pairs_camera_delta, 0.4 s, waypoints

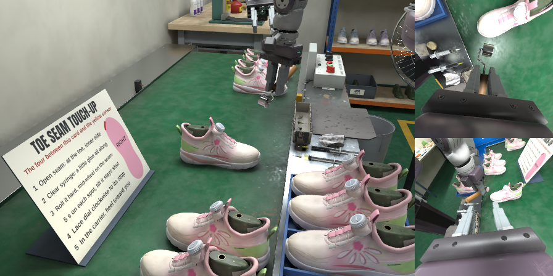R 168 -335 1089, -4 84 -54, -99 5 15, 40. L 181 -135 975, -8 88 47, -73 -37 57, 21. Base. Camera 512, 0 -89 -46

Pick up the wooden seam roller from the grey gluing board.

R: position x=+11 y=+62 z=-49 rotation rx=+0.1 ry=-0.1 rz=+0.0 | L: position x=-7 y=+9 z=-43 rotation rx=-0.4 ry=-23.0 rz=-22.4 grip=-21 | base forward=+0 left=+0 turn_left=+0.0
